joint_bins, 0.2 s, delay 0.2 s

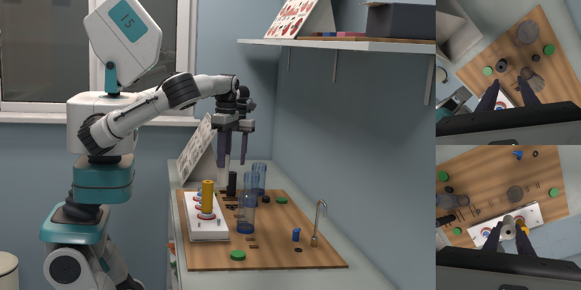R joints 124 29 -106 97 -61 89 -90, 438 -116 227, 0 -1 -100, -46 -89 1, 35. L joints 112 28 -106 82 -68 87 -65, 513 143 168, -1 -2 -100, 90 -44 0, 50. Torso joints 326. Base. Camera 252 -1618 619, 11 97 -22, 99 -10 5

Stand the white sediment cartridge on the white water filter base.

125 107 132 130 128 117 151 51 126 131 126 124 125 127 122 100 129 128 128 128
